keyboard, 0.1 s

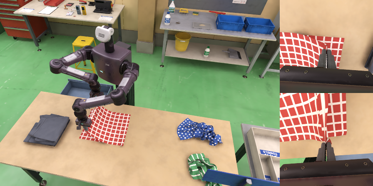R -355 1272 1114, 0 100 -1, -98 0 19, 3. L -408 1272 831, 0 100 0, -98 0 18, 2. Base. Camera 2217, 1 72 70, 100 -1 0

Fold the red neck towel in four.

R> a3 f5 w1 l1 z3 L> a2 f5 w1
